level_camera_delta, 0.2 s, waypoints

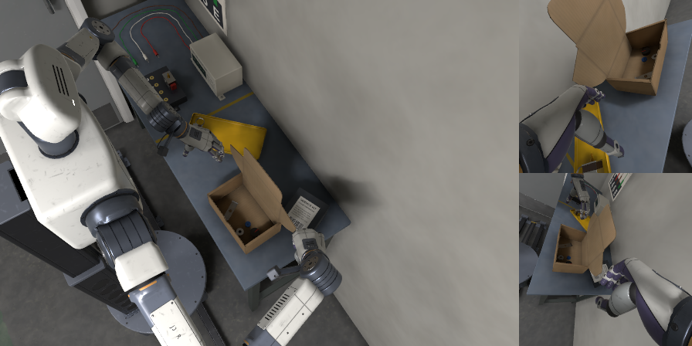R 124 1156 314, 0 100 0, -9 0 100, 24, tips 15 27 124, 21 66 125, 5 66 125, -12 67 122, -27 69 109. L -170 1308 682, 0 100 0, -99 0 13, 96, tips 15 13 123, 21 -106 124, 4 -107 125, -13 -107 121, -27 -101 104. Base. Camera 2230, 1 90 43, 100 -2 0

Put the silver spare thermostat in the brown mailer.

R500500500500500500499t500500500i500500500m500500500r500500500l500500500 L497500510500501500479t500483502i500515501m500512500r500513500l500510505 B500500500
